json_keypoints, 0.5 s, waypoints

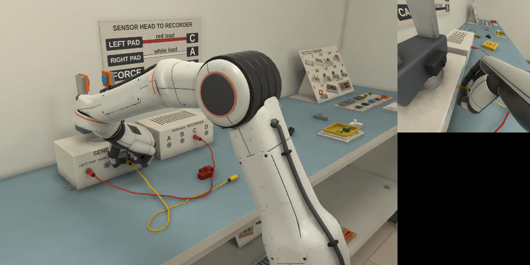R 702 -250 44, 44 -15 -89, -32 -95 0, 0, tips 23 52 155, 26 79 158, 9 64 89, -15 61 80, -32 59 72. Base. Camera 9 413 488, 51 -79 -35, -84 -54 -1
{"arm": {"points": [649.2, -232.2, 150.4, 705.3, -240.6, 44.2, 698.9, -259.6, 44.2], "thumb": [23.1, 51.6, 154.8], "index": [25.8, 78.7, 157.7], "middle": [9.4, 63.7, 89.0], "ring": [-14.8, 61.1, 79.9], "little": [-31.8, 58.9, 72.2]}, "base": [0.0, 0.0, 0.000]}

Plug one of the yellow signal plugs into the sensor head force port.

{"arm": {"points": [655.0, -234.4, 150.9, 710.8, -242.9, 44.5, 704.4, -261.8, 44.5], "thumb": [29.2, 75.5, 141.9], "index": [30.9, 56.1, 142.9], "middle": [9.4, 63.7, 88.9], "ring": [-15.1, 61.2, 79.9], "little": [-30.6, 59.0, 72.5]}, "base": [0.1, 0.0, 0.000]}
